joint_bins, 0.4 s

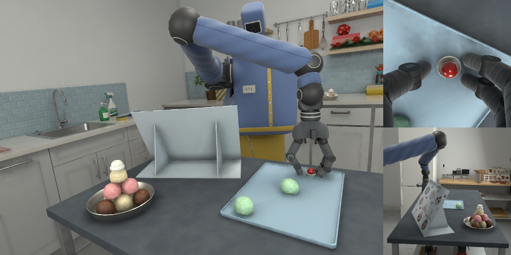R joints 110 5 -112 110 -64 12 104, 604 149 27, 0 1 -100, 0 100 1, 40, tips 0 -32 177, 15 30 178, -15 30 178. Torso joints 626. Camera 1425 -34 371, -94 -26 -20, -25 96 -9

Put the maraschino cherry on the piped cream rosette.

128 128 129 127 127 131 127 41 128 135 128 128 120 128 128 120 128 128
